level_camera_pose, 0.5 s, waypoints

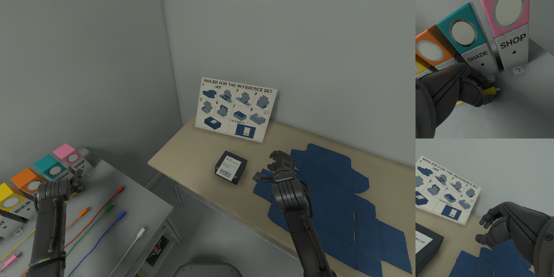R 236 497 332, -2 85 52, 48 -45 76, 21, tips 12 23 105, 20 56 105, 5 56 105, -8 34 56, -18 33 50. L -555 648 289, 6 97 25, 97 1 -26, 14, tips 12 -26 105, 20 -53 105, 5 -53 105, -8 -34 56, -18 -33 50. Base. Head 0 48. Camera 1512, 0 74 67, 100 0 0
R559624333498585552548455576021t500500500i500500500m500500500r500500500l500500500 L361662322506597525597501474014t500500500i500500500m500500500r500500500l500500500 B500500500 E500500

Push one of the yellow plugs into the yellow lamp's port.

R559624333498585552548455576020i501500500m500501500r500500499l500500499 L361662323507597525597500474000t502487497i499509499m500507499r500500499l500500499
